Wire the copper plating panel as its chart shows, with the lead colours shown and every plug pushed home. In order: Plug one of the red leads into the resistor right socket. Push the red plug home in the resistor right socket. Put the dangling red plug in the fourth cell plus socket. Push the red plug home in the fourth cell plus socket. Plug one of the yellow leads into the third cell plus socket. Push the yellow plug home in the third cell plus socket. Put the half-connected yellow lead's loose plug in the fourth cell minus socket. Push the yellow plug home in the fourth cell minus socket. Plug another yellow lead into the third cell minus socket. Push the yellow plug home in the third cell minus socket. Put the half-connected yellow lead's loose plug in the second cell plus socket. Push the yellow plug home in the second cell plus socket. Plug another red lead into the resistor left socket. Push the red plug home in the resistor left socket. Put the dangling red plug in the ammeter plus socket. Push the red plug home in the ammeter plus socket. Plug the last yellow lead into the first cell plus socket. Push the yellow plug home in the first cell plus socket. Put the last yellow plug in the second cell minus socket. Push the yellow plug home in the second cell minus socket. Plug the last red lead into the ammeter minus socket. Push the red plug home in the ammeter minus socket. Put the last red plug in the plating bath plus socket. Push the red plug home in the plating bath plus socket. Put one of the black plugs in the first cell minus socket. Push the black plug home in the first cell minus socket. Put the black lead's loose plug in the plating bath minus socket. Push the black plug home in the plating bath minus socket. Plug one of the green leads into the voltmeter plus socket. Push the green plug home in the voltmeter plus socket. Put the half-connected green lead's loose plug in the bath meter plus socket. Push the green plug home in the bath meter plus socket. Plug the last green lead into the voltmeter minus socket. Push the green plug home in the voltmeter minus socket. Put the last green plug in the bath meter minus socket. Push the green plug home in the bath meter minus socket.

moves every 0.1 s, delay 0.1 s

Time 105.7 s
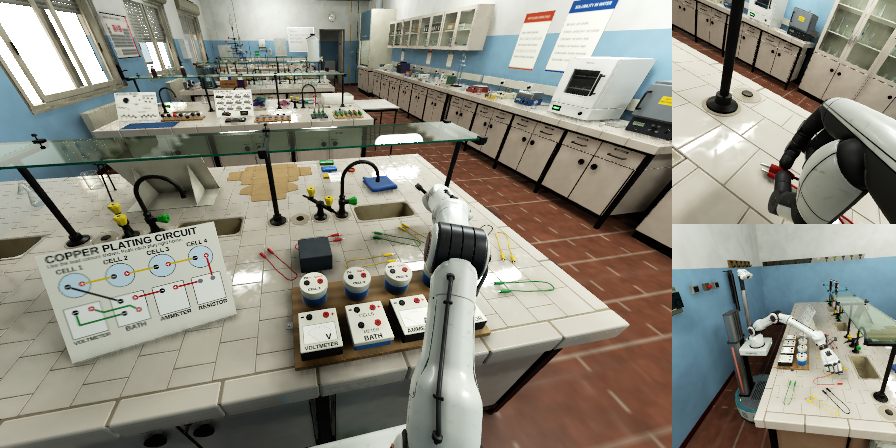C536 R615659475507594532587478544000t524552655i526578657m509564589r486561580l469559572e553582339

R497440499493487489500
R497443499492486487500t501506497i501495497
R497447499492485486500t501507497m500500499r499500499
R496450500492484485500i501494496
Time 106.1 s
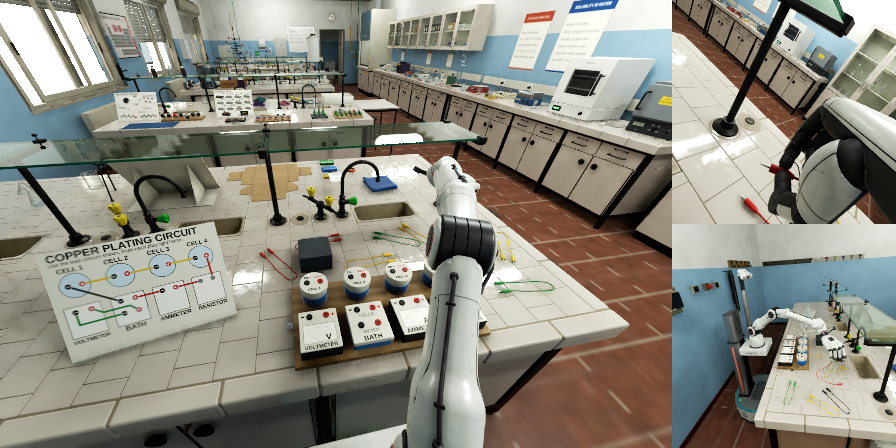C536 R614632475522595523568468566000t525553655i526578657m509564589r486561580l469559573e552576335

R496454499491483483500t501508496i501493496l500500499
R496455499490483481500t501509496i501492496
R496457499490484480500
R496457499491484480500
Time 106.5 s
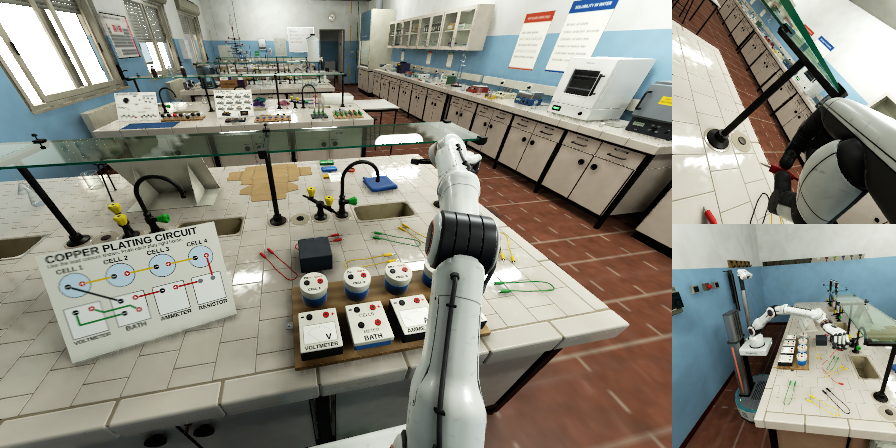C536 R614612475544588518538464585000t525553655i526578657m509564589r485561579l468559572e550573333

R496459498491484479500
R496459497490485478500
R496459498490486477500
R497463498490486475500
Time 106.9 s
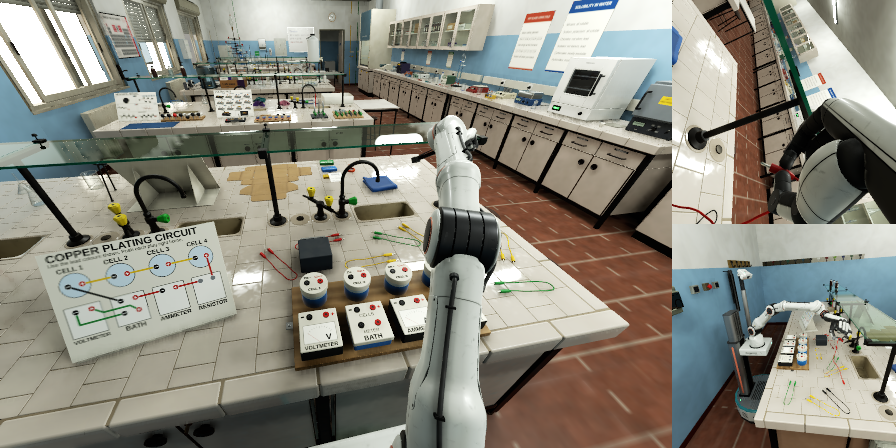C536 R614596475565574518509469595000t525553655i526578657m509564589r485561579l468559572e548570330

R498471496489486474500
R498483492488487473500
R501491483489491475500
R507493464494501488500
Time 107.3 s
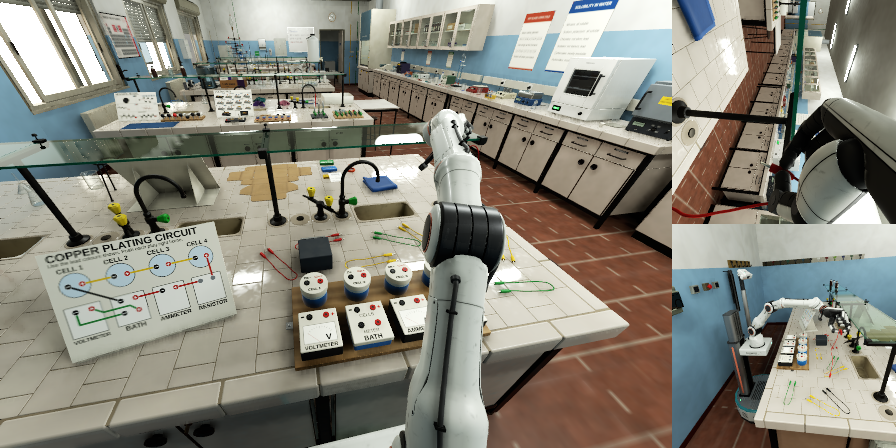C536 R615586469587545522481489598000t525553655i526578657m509564589r485561579l468559572e545563323

R513491447499511502500
R516490440502517510500t501509495
R517491440503520514500
R516490442505521516500
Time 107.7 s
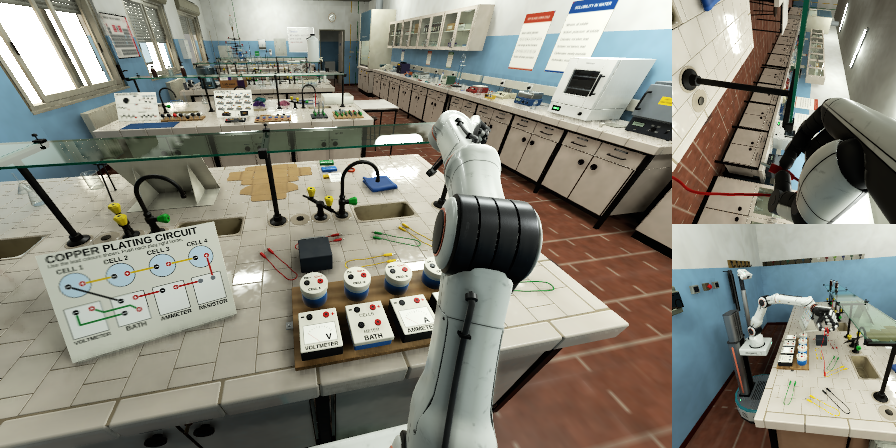C536 R621583447584554506502485599000t525553655i526578657m509564589r485561579l468559572e543552309

R516490442505521516500
R517490441505522515500
R516492441506522515500
R517494440506522515500
